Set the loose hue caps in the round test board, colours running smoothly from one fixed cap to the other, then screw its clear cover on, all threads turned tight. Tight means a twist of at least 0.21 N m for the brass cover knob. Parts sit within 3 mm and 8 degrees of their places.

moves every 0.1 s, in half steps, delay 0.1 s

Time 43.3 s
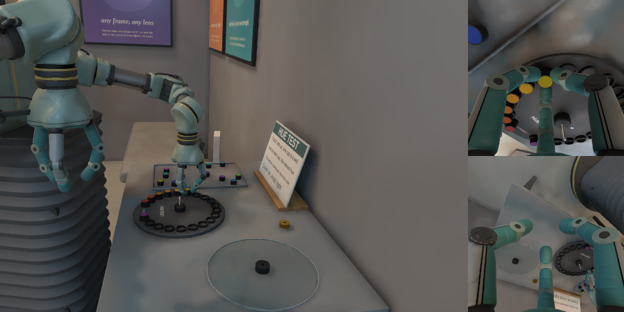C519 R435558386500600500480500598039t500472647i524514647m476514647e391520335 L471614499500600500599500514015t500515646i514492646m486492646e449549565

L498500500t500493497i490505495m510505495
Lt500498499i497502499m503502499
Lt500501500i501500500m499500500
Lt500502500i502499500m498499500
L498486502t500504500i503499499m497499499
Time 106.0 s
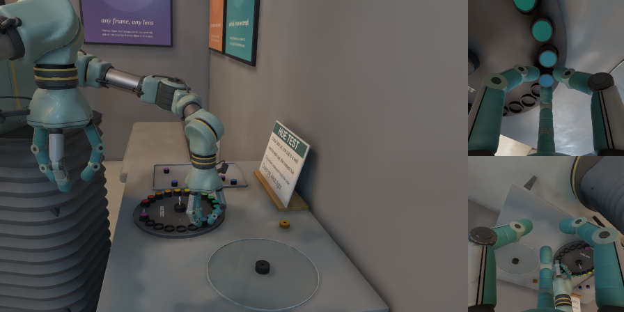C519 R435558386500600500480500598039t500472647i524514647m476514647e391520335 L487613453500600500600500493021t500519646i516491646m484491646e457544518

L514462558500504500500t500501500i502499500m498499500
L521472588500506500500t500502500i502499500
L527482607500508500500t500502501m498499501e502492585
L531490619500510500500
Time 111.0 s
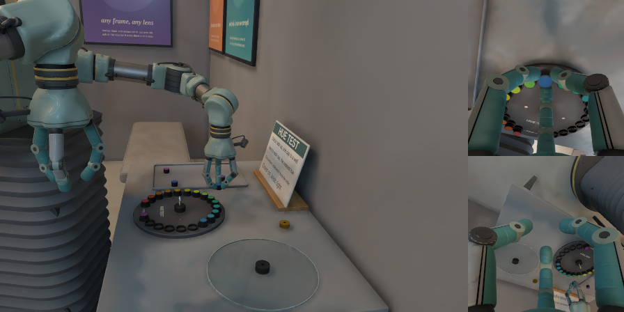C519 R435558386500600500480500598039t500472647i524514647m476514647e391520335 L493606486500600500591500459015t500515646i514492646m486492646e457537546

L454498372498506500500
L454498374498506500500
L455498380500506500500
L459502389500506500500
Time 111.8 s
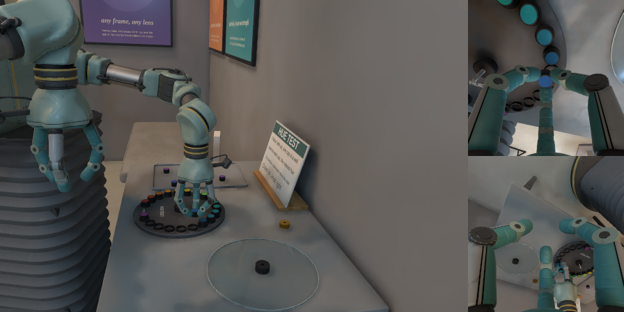C519 R435558386500600500480500598039t500472647i524514647m476514647e391520335 L481608450500600500589500454015t500515646i514492646m486492646e458540517

L494512489
hold
hold
hold
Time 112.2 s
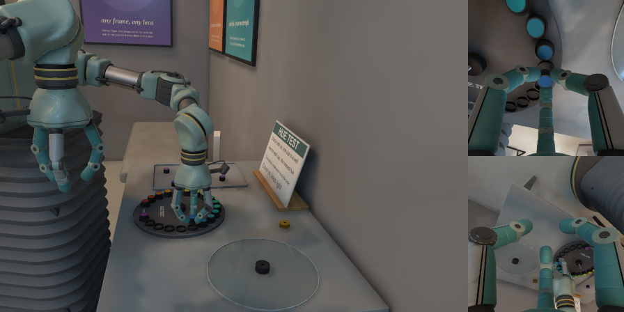C519 R435558386500600500480500598039t500472647i524514647m476514647e391520335 L480610449500600500589500454015t500515646i514492646m486492646e457541515

L498506502
L500516502
L500520502
L500516502
L498508502
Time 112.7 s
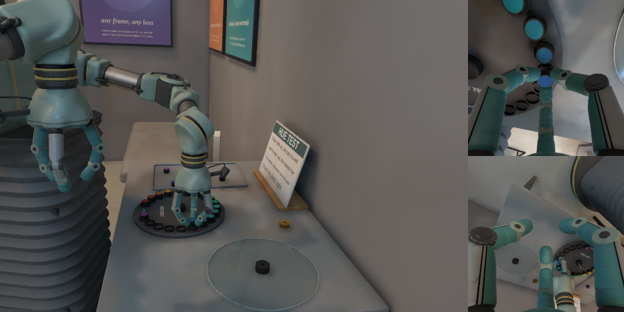C519 R435558386500600500480500598039t500472647i524514647m476514647e391520335 L481613449500600500589500454015t500515646i514492646m486492646e457543515

hold
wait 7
L498498502t500495498i493504497m507504497
L498500502t500501500i499500500m501500500
Lt500502500i501499500m499499500
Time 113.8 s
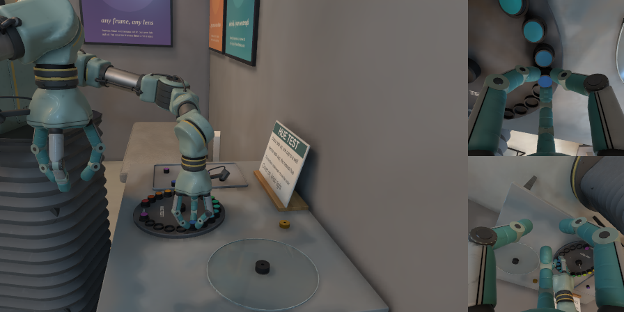C519 R435558386500600500480500598039t500472647i524514647m476514647e391520335 L481614449500600500589500454016t500515646i515492646m486492646e457544515

L498496502t500503500i502499500m498499500
L496482503t500503500i503498500m496498500
L495466507
L490446524500502498500t500502500i502499500e508476525
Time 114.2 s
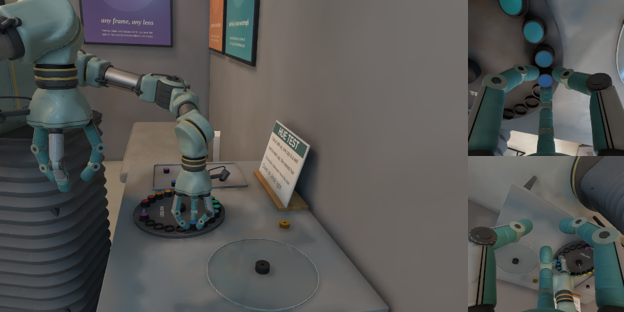C519 R435558386500600500480500598039t500472647i524514647m476514647e391520335 L481613449500600500589500454022t500519646i517490647m483491646e457542515

L483438545t500502500
L476440575500504500500t500502500m499499500
L466452599
L461468616500506502500
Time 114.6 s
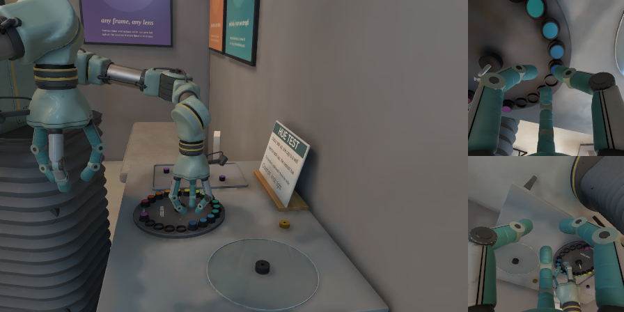C519 R435558386500600500480500598039t500472647i524514647m476514647e391520335 L478604457501600500588499452026t500521646i519490647m482490646e459537528

L458484623500506500500i500499500
L457492625500506500500
L457496625500506500500
L457498625500506502500
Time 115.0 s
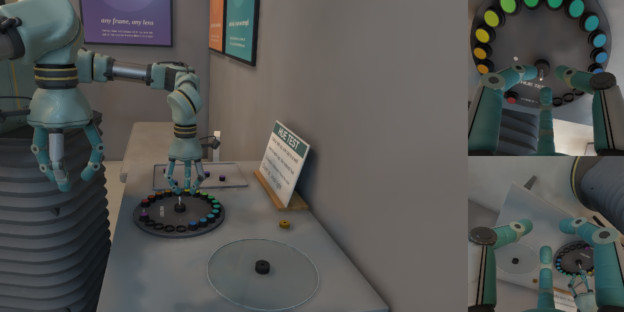C519 R435558386500600500480500598039t500472647i524514647m476514647e391520335 L471601478501600500586499449027t500521646i519489647m481489646e456535550

L457498625500506502500
L457500625500506502500
L458504623502508502500
L461516614
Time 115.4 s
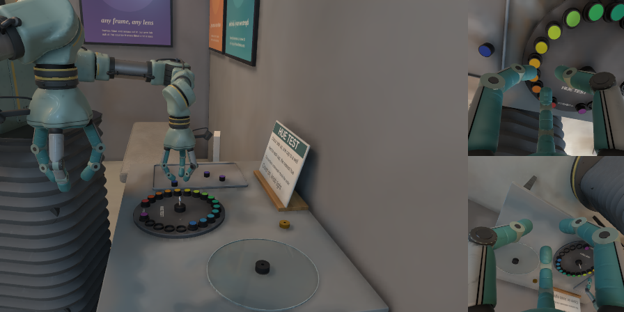C519 R435558386500600500480500598039t500472647i524514647m476514647e391520335 L464601499501600499584499446027t500521646i519489647m481489646e449534570

L465528603500506500500
L472538582500506500500
L478542561500506500500
L486538535
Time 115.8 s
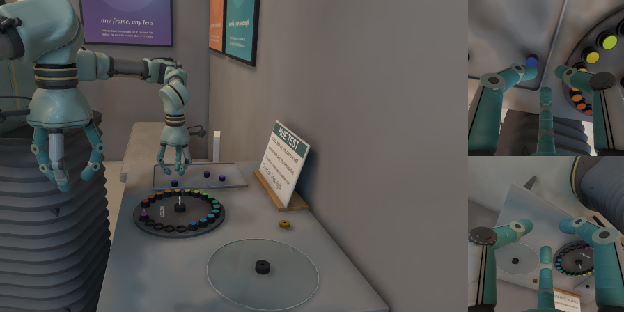C519 R435558386500600500480500598039t500472647i524514647m476514647e391520335 L459606516501600500582499443027t500521646i519489647m481489646e440536584

L493528517500504500500
L497516507
L498506502
hold
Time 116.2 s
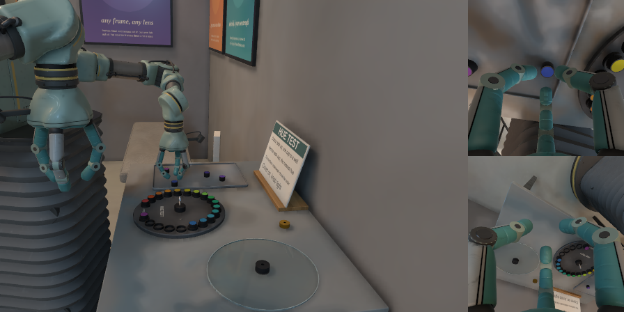C519 R435558386500600500480500598039t500472647i524514647m476514647e391520335 L458611519500600500581500441027t500521646i519489647m481489646e438538586

hold
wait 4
L500498498
hold
hold
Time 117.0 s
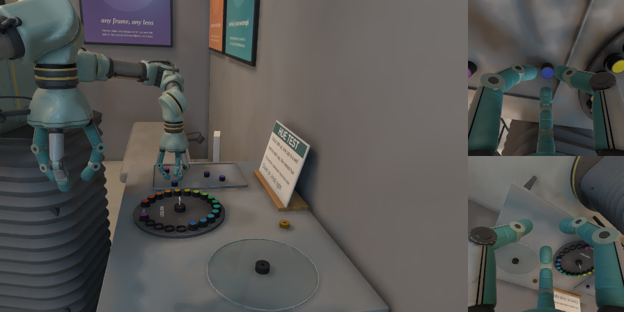C519 R435558386500600500480500598039t500472647i524514647m476514647e391520335 L458611519500600500581500441027t500521646i519489647m481489646e438539585

hold
L498510500500508500500
L498522498500514500500
L498528498
L498524500500508500500t500497500i496503500m503502500
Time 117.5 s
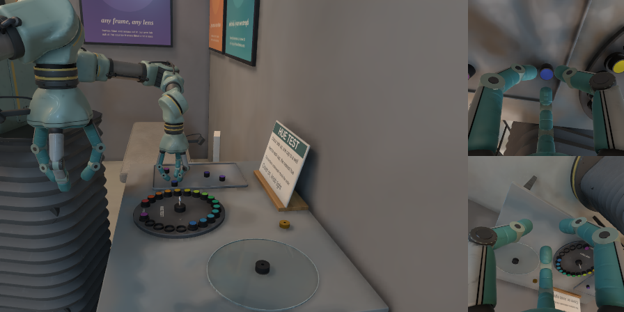C519 R435558386500600500480500598039t500472647i524514647m476514647e391520335 L458614518500600500578500438027t500521646i519489647m481489646e439540585

L498514500t500496500m504502500
L498506500t500496500i496503500m504502500
L498502500t500496500i496502500m504502500
L498498502t500499500i497502499m502502499
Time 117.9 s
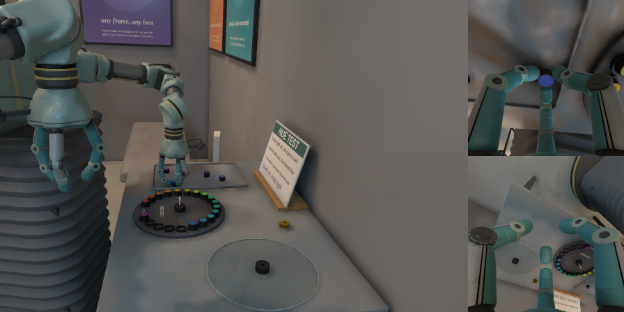C519 R435558386500600500480500598039t500472647i524514647m476514647e391520335 L458616518500600500577500436020t500518646i515491647m484491647e439541584

L498482502t500495497i492505495m507504496
L498464498t500491495i487508492m512507493
L501442484t500490495i487507492m513507493
L506430464i488506494
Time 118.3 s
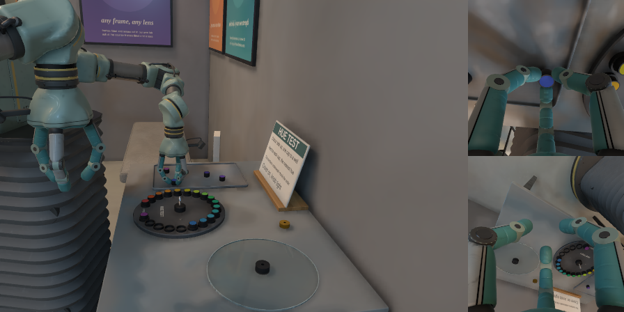C519 R435558386500600500480500598039t500472647i524514647m476514647e391520335 L458613518500600500577500436016t500516646i513493646m486492646e439539584

L513428433500502500500
L521436407
L523454386i488507494
L525470376500504500500
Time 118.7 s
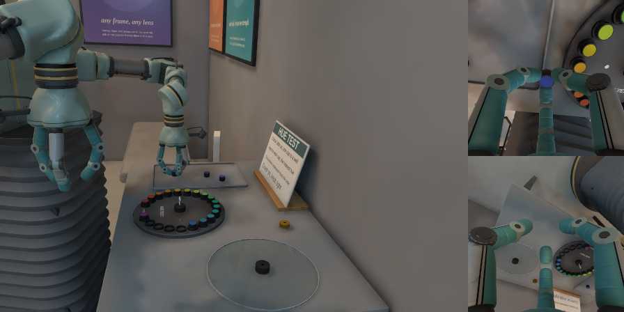C519 R435558386500600500480500598039t500472647i524514647m476514647e391520335 L461602506500600500576500435016t500516645i513493646m486492646e448534573

L525484372
L526492370500504500500
L526494370500504500500
L527496372
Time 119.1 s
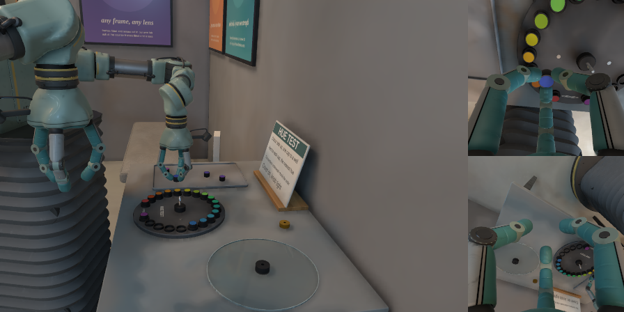C519 R435558386500600500480500598039t500472647i524514647m476514647e391520335 L465600484500600500575500434016t500516645i513493646m486492646e456533551

L527500372498504498500
L525504374498504498500
L524516382
L520526395500504498500
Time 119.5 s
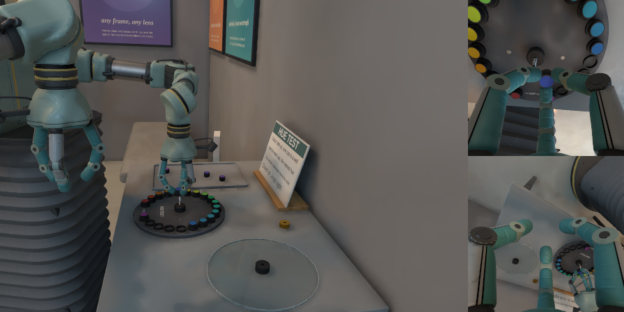C519 R435558386500600500480500598039t500472647i524514647m476514647e391520335 L470600462499600500573500432016t500516645i513493646m486492646e459534529

L516538418
L510544441
L504540467
L502530486
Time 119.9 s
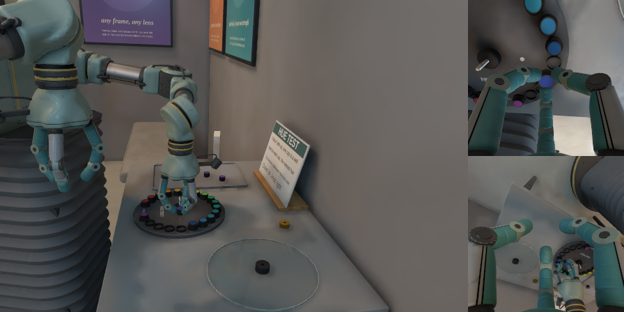C519 R435558386500600500480500598039t500472647i524514647m476514647e391520335 L473607448500600501572501431016t500516645i513493646m486492646e458538516

L499516496
hold
hold
hold
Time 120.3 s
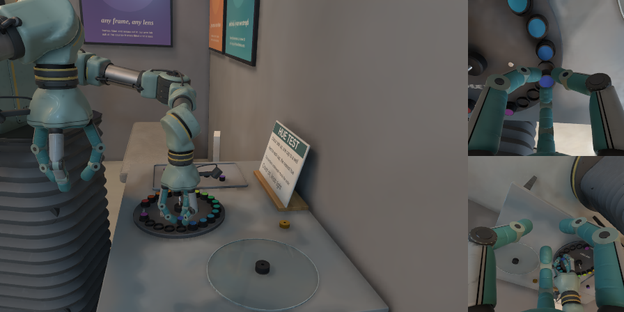C519 R435558386500600500480500598039t500472647i524514647m476514647e391520335 L473610447500600500572500431016t500516645i513493646m486492646e458540515

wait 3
L499496504
Lm511507494
hold
hold
L498508502
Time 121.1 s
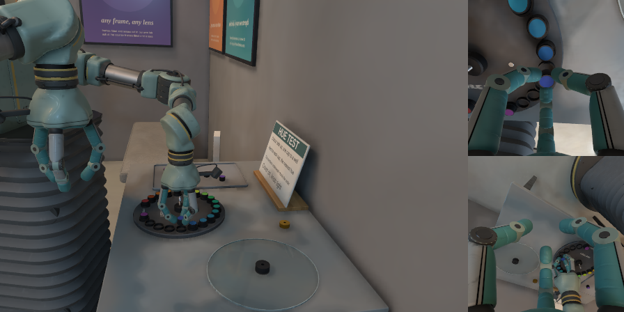C519 R435558386500600500480500598039t500472647i524514647m476514647e391520335 L473610447500600500572500431016t500516645i513493646m486492646e458540515

L498516502
L498522502
L498518502
hold
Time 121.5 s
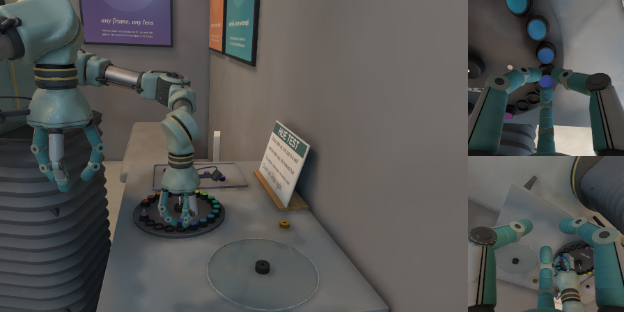C519 R435558386500600500480500598039t500472647i524514647m476514647e391520335 L473613447500600500572500431016t500516645i513493646m486492646e457542515

hold
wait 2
L498498502t500496498i494503497m506504497
L498500500t500501500i499500500m501500500
Lt500502500i501499500m499499500
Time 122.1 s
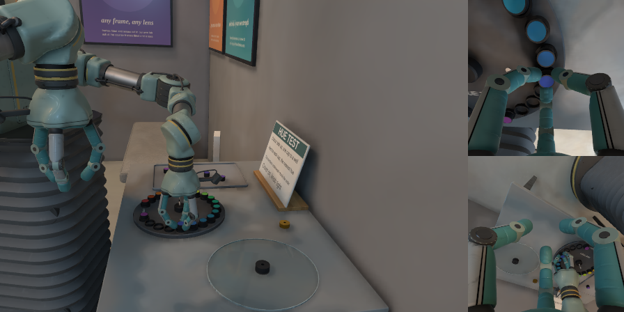C519 R435558386500600500480500598039t500472647i524514647m476514647e391520335 L473614447500600500572500431017t500517646i513493646m485492646e457542515

L498496500t500502500i502499500m498498500
L496482503t500502500i502499500m497499500e500500500
L497466507
L500448524i503498500m498499500
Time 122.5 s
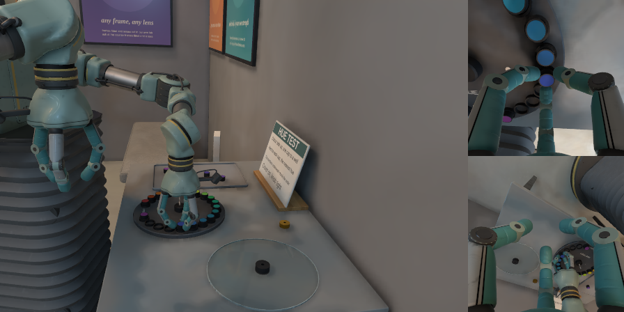C519 R435558386500600500480500598039t500472647i524514647m476514647e391520335 L473612447500600500572500431022t500520646i516491646m483491646e457542515

L504438546500502500500t500501500i503498500
L507440578m499499501
L507450602500504500500t500502501m499499501
L509468620500504500500
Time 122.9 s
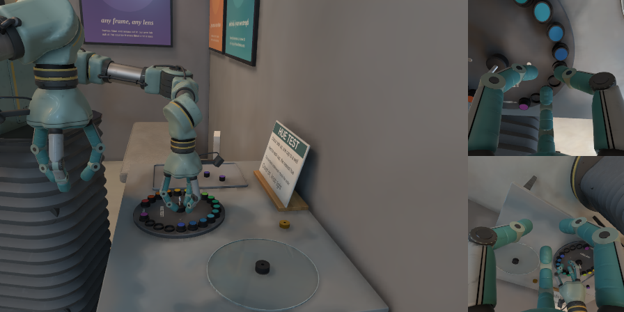C519 R435558386500600500480500598039t500472647i524514647m476514647e391520335 L474603458500600500571500430026t500521646i518490646m482490646e459535527

L510482628500504500500
L510492630500504502500
L510496630500506502500
L510498630
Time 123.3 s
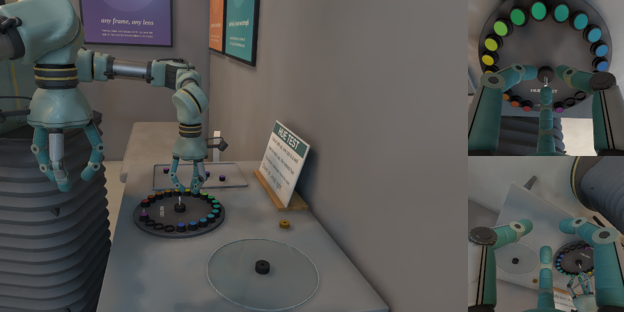C519 R435558386500600500480500598039t500472647i524514647m476514647e391520335 L477601480500600500570500428027t500522647i519490646m481489647e457533547

L510498630500506500500
L512498630500506500500
L510498630500506500500
L510498630500506500500
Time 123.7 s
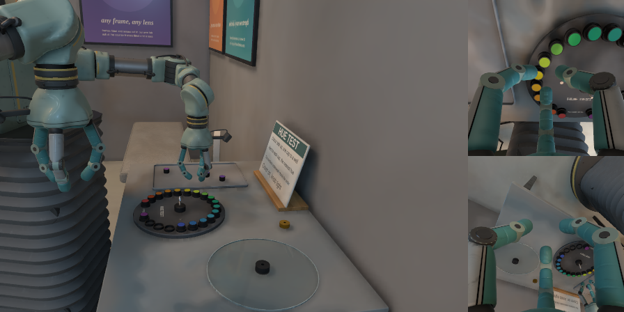C519 R435558386500600500480500598039t500472647i524514647m476514647e391520335 L479601502500600500567500426027t500522647i519490646m481489647e451531566

L510498630
L512500630500504500500
L512504628500506500500
L511516620
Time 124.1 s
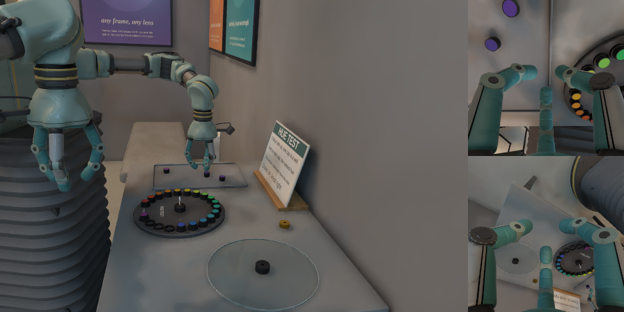C519 R435558386500600500480500598039t500472647i524514647m476514647e391520335 L481601524500600499565499424027t500522647i519490646m481489647e442529582

L508528608502504500500
L507538586502504500500
L505542562
L502536536500504500500
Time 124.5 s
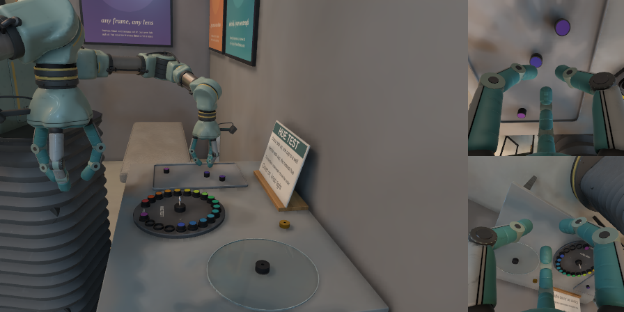C519 R435558387500600500480500598039t500472647i524514647m476514647e391520335 L483607540500600500563500422027t500522647i519489646m481489647e436531590

L499528518
L499516506
hold
hold
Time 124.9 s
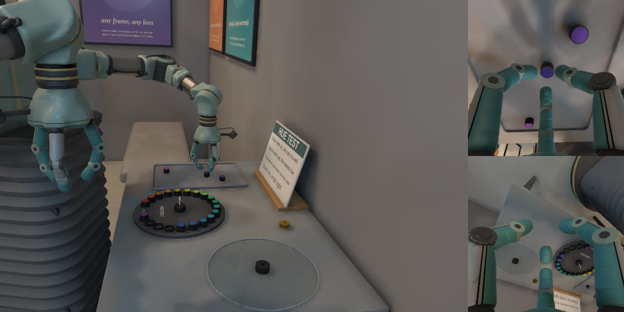C519 R435558386500600500480500598039t500472647i524514647m476514647e391520335 L483611542500600500562500421027t500522647i519489646m481489647e435533590

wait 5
L498498498
hold
hold
hold
L498510500500508500500
L498522498500514500500
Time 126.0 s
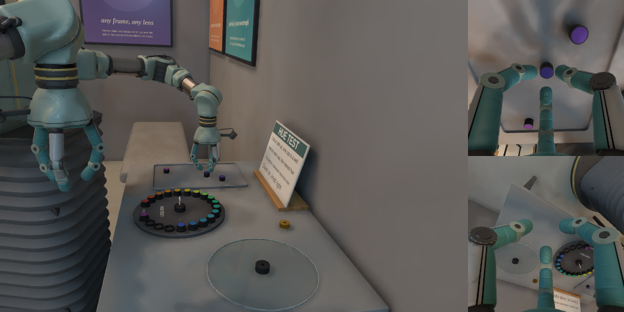C519 R435558386500600500480500598039t500472647i524514647m476514647e391520335 L483611542500600500562500421027t500522647i519489646m481489647e435534590

L498526498500514500500
L500522498t500495500i497502500m504502500
L500514500i496502500
Lt500495500i496502500m505503500
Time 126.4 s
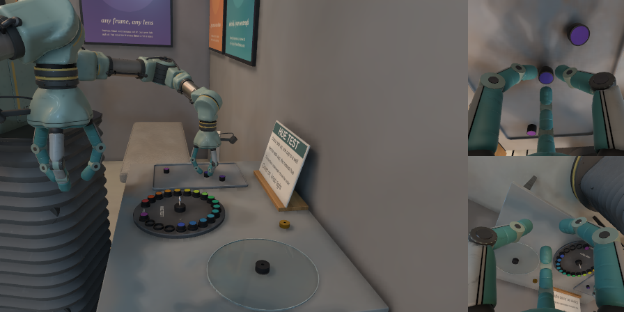C519 R435558386500600500480500598039t500472647i524514647m476514647e391520335 L483616541500600500556500417024t500520647i518490647m483490647e435536589

Lt500496500i496502500m504502500
L498496500t500496498i496502498m505503498
L498482500t500493496i491505495m510505494
L497464496t500490494i487507492m513508491
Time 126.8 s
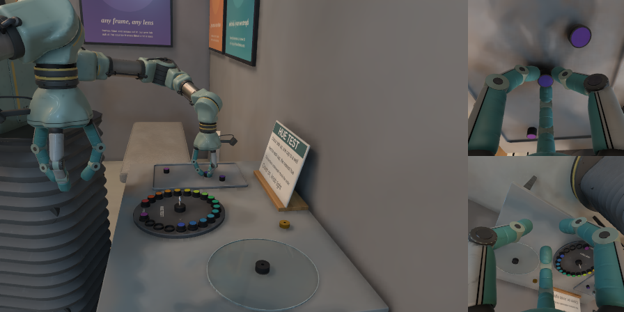C519 R435558386500600500480500598039t500472647i524514647m476514647e391520335 L483616541500600500556500417018t500516647i515491647m486492647e435536589

L495442483t500490495m513507492
L490430463
L486428433500502500500m512507494
L482436406i488507494
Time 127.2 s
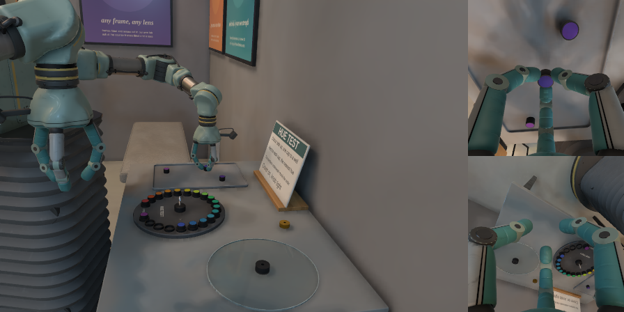C519 R435558387500600500480500598039t500472647i524514647m476514647e391520335 L482607538500600500556500417016t500516646i514492646m487492646e437531588

L478454386
L474470375500502500500
L474484371500504500500
L473490369
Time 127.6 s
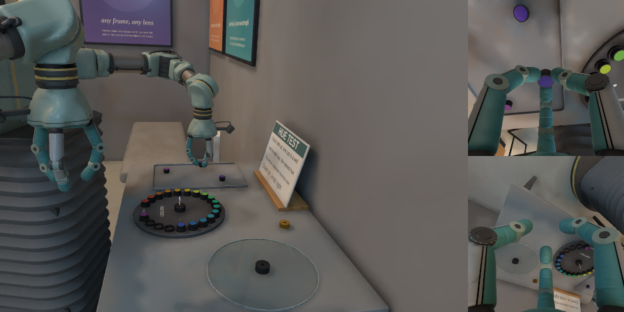C519 R435558386500600500480500598039t500472647i524514647m476514647e391520335 L479600518500600500555500417016t500516646i514492646m486492646e445529577

L473496369500504500500
L473498369
L476498370
L474498371498504500500
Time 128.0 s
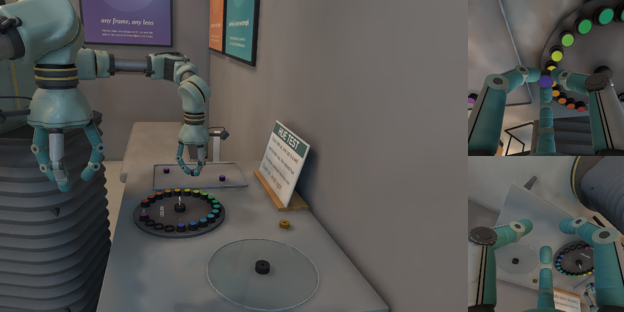C519 R435558386500600500480500598039t500472647i524514647m476514647e391520335 L475599496500600500553500415016t500516646i514492646m486492646e454530559

L474498371
L474498371
L474500371500502500500
L474504373
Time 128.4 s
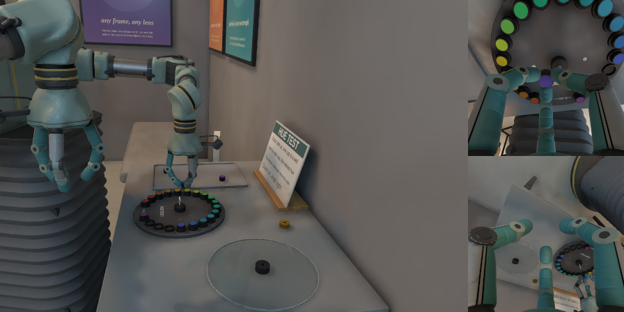C519 R435558386500600500480500598039t500472647i524514647m476514647e391520335 L471600473500600500552500415016t500516646i514492646m486492646e459531539

L475516380500504498500e504526380
L477526392
L482538418
L488542441
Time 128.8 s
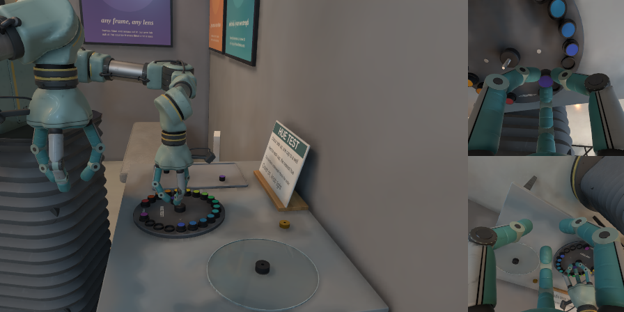C519 R435558386500600500480500598039t500472647i524514647m476514647e391520335 L467603453500600500551500414016t500516646i514492646m486492646e459535520

L492540467
L497530484
L497516496
hold
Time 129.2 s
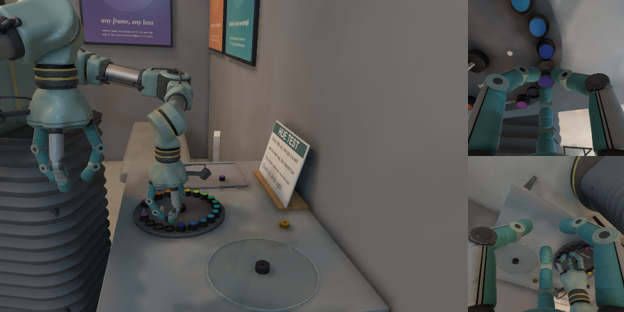C519 R435558386500600500480500598039t500472647i524514647m476514647e391520335 L466610446500600500550500414016t500516646i514492646m486492646e458540516

L498500502
hold
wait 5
L499496504
hold
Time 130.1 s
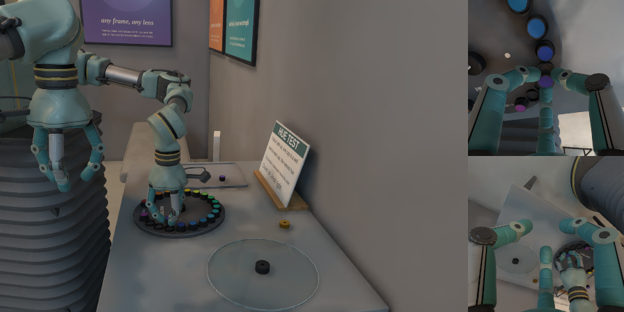C519 R435558386500600500480500598039t500472647i524514647m476514647e391520335 L466610446500600500550500414016t500516646i514492646m486492646e458540516

Lt500491496i488508493
hold
hold
L498508500
